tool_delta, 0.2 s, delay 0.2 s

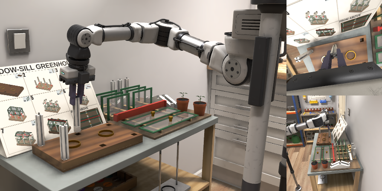R -228 291 1070, -13 98 12, 71 0 71, 17. Base. Camera 446, 0 25 97, 100 -1 0

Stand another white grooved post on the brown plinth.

R498502507499500499483 B500500500
